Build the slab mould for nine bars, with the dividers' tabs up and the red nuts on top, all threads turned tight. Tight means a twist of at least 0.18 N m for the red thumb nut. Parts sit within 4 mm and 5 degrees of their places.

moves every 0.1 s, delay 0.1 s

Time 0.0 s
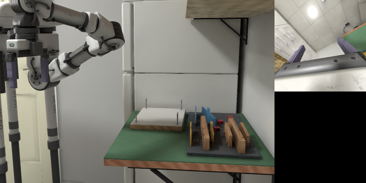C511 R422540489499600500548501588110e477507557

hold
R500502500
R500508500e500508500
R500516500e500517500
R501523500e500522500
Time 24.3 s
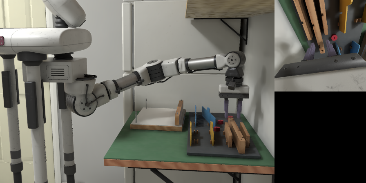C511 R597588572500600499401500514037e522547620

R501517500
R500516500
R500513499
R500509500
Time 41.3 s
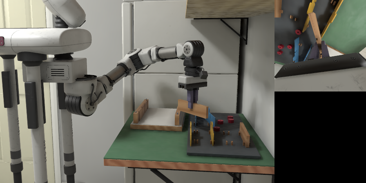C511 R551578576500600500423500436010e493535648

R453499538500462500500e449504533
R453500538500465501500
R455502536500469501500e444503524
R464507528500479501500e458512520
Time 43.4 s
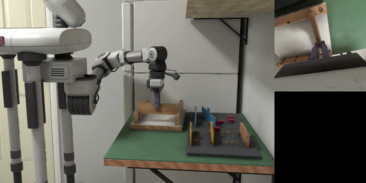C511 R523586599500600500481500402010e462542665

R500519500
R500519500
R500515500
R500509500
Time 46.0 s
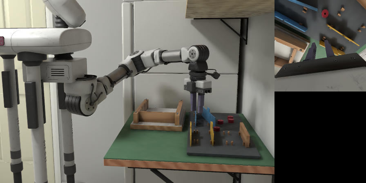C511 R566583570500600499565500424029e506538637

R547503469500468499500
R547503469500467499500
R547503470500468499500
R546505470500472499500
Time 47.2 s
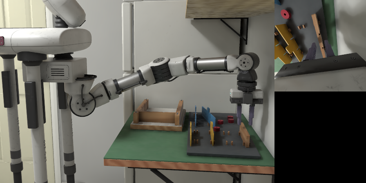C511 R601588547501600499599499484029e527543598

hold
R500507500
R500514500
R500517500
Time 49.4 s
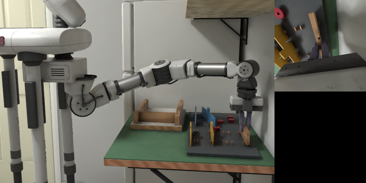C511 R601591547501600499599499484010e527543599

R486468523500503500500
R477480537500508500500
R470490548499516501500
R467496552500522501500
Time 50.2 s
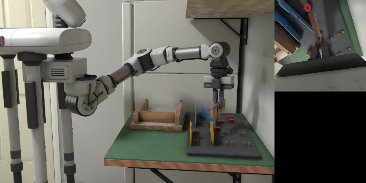C511 R582579579501600499584498445010e509535632

R466499554500527500500
R467499554500527500500
R467499554500527501500
R466499554500527501500
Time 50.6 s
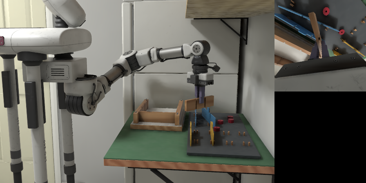C511 R565578605502600499551498414010e487540654

R466499553500527500500
R466499553501526500500
R467499553501526501500e454503517
R467499553500526501500e454503514
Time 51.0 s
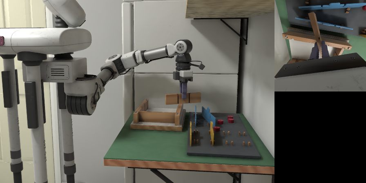C511 R551578628502600499514499401010e468545665

R467499552500523500500e453500510
R468501550500518500500e456498506
R475506539501511501500
R484509526501505501500
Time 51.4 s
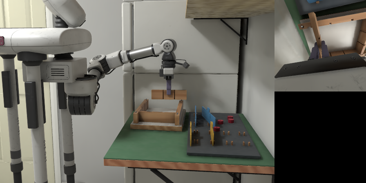C511 R537578650501600499483499401010e450545668

R492507513
R497502504500500500500
hold
hold
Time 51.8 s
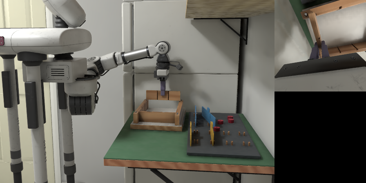C511 R534581655501600499481500402010e447547669

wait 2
R500501500
R500503501
R500505501
R500506500
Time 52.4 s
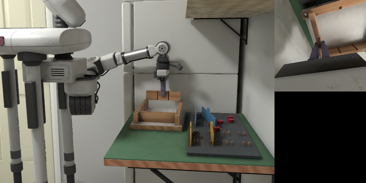C511 R534581655501600500481500402010e447547669

R500506500
R500506500
R500504500
hold
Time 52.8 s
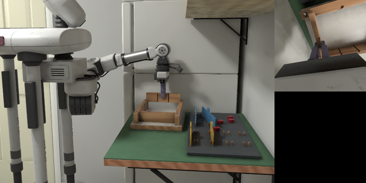C511 R534584655501600500481500402010e447548669

R500500500
hold
R500501500
R500507500
R500514500
R500518500
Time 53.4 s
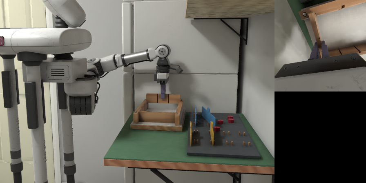C511 R534587655501600500481500402010e447550670

R500519500
R500515500
R500509500
R500504500
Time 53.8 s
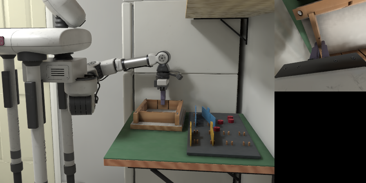C511 R534593655501600499481500402010e446553671

hold
R500501500500500500500
hold
R500501500500500500515
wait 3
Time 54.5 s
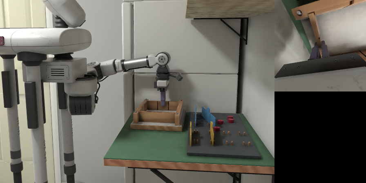C511 R534594655501600499481500402016e446554671

hold
hold
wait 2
R500487500
R503474498500501500497
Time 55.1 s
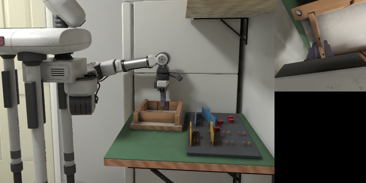C511 R534594655501600499481500402025e446553670

R513471489500505500500
R524476478500511500500
R534485469500523500500
R540494464500534500500
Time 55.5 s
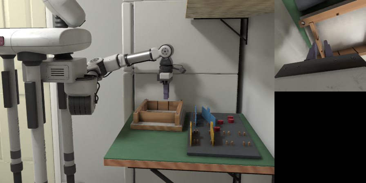C511 R540583650501600499473500404025e453548669

R543499462500539500500e548492486
R543500462500540500500e546489482
R542500462501540500500
R542500462500540499500
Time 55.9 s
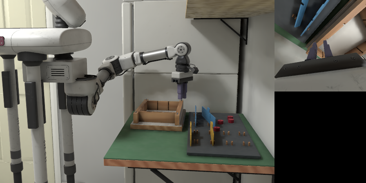C511 R557582634500600499427499432022e474545663

R542501462500539500500
R540502463500536500500
R533504469500525499500
R524507479500512499500
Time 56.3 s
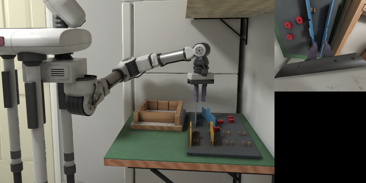C511 R575582618500600499401500483022e495547652

R513505489500504499500
hold
hold
R499499501500500500500
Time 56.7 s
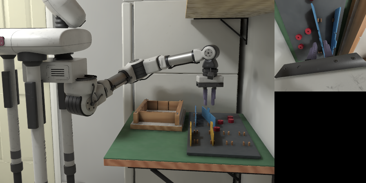C511 R582584612501600499400501495022e501548648

hold
R500502500
R500510500
R500517500
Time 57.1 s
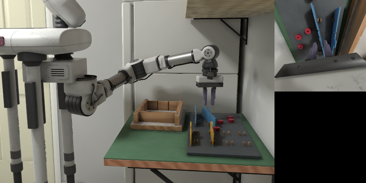C511 R582584612501600499400501495022e501548648

R500517500
R500513500
R500507500
hold
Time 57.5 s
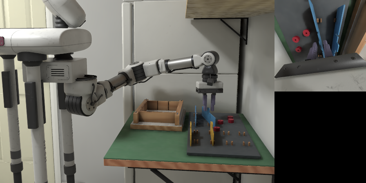C511 R582591612500600499400500495022e501551649

hold
R500500500500500500478
hold
hold
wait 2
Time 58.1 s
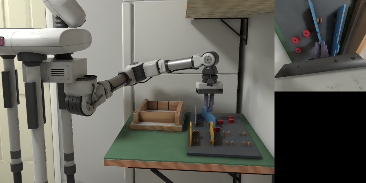C511 R582591612501600499400501495003e501552649

hold
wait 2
R500492500
R500483500
R500471501
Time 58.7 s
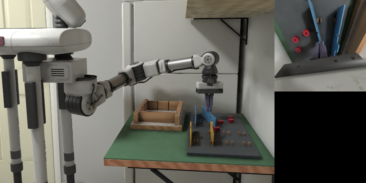C511 R582589612501600499400500495003e501550648

R497464502
R486466504500501500500
R473474508500503500500
R460484512500506500500
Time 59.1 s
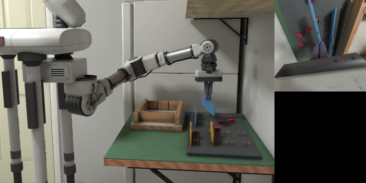C511 R579576613501600499400501495003e499544648

R450492515500508501500
R446497516500509501500e451493526
R445499516500509501500e447491523
R445500516500509501500e449499520
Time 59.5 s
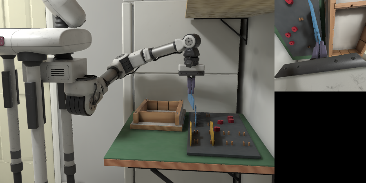C511 R559572619501600500400501506003e482542658

R449503515499509501500e453508518
R461506512499506501500e463508513
R474508507500503501500e473501507
R487507503e485498502
